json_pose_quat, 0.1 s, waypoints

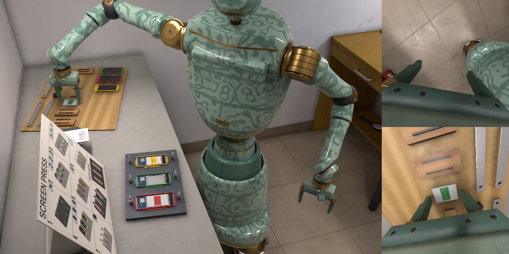R 298 -666 840, -1 0 -100, 51 -86 0, 68. L 83 407 528, 1 0 -100, 0 -100 0, 110. Base. Camera 1240 459 1744, -69 -38 -61, -48 87 0
{"right": {"position": [0.298, -0.666, 0.840], "rotation": [0.001, -0.965, -0.263, 0.003], "gripper": 0.068}, "left": {"position": [0.083, 0.407, 0.528], "rotation": [0.001, -1.000, 0.001, -0.004], "gripper": 0.110}, "base": [0.000, 0.000, 0.000]}

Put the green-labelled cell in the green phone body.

{"right": {"position": [0.298, -0.666, 0.826]}, "left": {"position": [0.084, 0.407, 0.529], "rotation": [0.000, -1.000, 0.000, 0.000]}}
